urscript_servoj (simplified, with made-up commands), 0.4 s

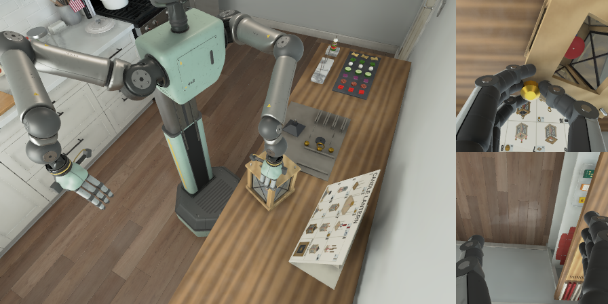R joints 41 138 -50 121 -72 30 67, 201 -593 423, 1 0 -100, 91 41 1, 126, tips 0 -75 145, 23 74 147, 0 74 147, -23 74 147. L joints 102 -6 -122 73 -61 21 91, 553 -58 220, 0 0 -100, -17 99 0, 18, tips 0 17 144, 23 -4 145, 0 -19 146, -23 -10 146. Torso joints 930. Base. Camera 864 -557 1188, -45 40 -80, 72 69 -6
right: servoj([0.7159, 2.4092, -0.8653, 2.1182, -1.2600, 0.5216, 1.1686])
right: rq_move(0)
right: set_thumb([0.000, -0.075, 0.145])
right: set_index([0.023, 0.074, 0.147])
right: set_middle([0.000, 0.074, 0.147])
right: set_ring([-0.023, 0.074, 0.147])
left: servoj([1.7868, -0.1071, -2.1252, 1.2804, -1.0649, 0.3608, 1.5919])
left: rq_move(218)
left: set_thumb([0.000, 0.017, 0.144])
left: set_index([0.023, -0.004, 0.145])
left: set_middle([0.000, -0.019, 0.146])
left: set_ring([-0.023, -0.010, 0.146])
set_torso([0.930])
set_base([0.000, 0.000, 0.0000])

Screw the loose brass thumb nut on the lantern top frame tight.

left: servoj([1.9028, -0.1532, -2.3182, 1.3463, -0.8328, 0.4744, 0.7842])
left: rq_move(249)
left: set_thumb([0.000, 0.010, 0.141])
left: set_index([0.023, -0.003, 0.145])
left: set_middle([0.000, -0.013, 0.145])
left: set_ring([-0.023, -0.006, 0.145])
set_base([0.000, 0.000, 0.0004])
